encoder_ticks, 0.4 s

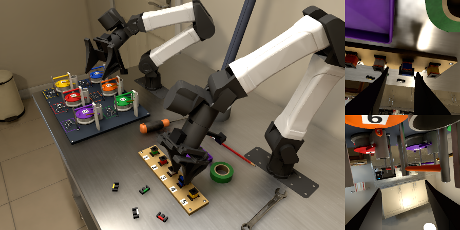R joints -41 -56 159 22 34 -34, 286 -327 109, 89 33 -32, -37 93 -6, 75. L joints 34 -15 140 25 106 22, 305 171 28, 55 -4 -83, 13 99 3, 47. Camera 635 533 556, -52 -63 -57, -78 63 1
1581,1416,3852,2298,2431,1663,75,2437,1883,3638,2328,3255,2298,47

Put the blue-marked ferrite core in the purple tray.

1581,1416,3852,2298,2431,1663,75,2418,1884,3638,2318,3250,2277,47
